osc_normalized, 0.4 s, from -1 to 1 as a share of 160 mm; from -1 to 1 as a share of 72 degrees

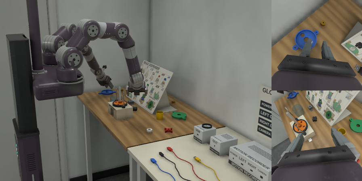R 502 22 185, 32 69 -65, 91 -42 0, 94. L 530 585 71, 57 40 -72, 57 -82 -1, 36. Base. Camera -287 -1708 803, 39 87 -30, 91 -41 0

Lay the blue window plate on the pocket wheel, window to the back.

[0.000, 0.000, 0.000, 0.000, 0.000, 0.000, -1.00, 0.128, 0.086, -0.125, 0.000, 0.000, 0.000, 0.44, 0.000, 0.000, 0.000]
